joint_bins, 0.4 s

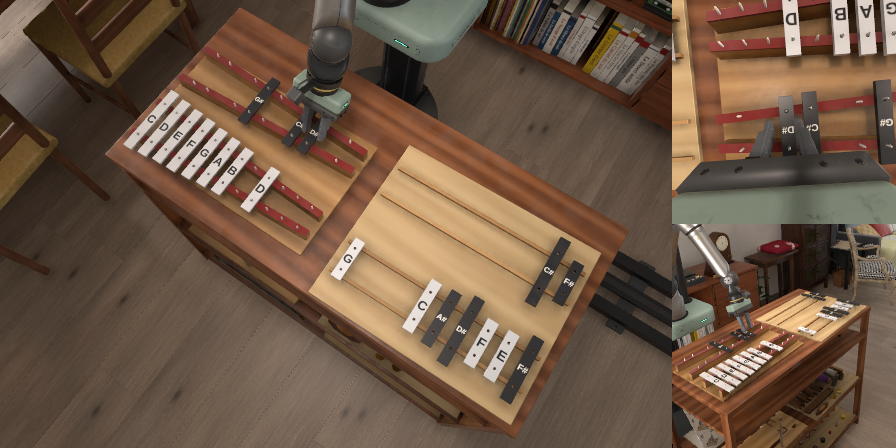R joints -8 18 10 129 -30 16 43, 481 112 934, 35 1 -94, 3 -100 0, 29. Torso joints 521. Base. Camera 900 503 1942, -26 -21 -94, -59 81 -2

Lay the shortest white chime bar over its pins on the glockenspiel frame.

116 148 143 83 124 160 147 81 127 128 128 128
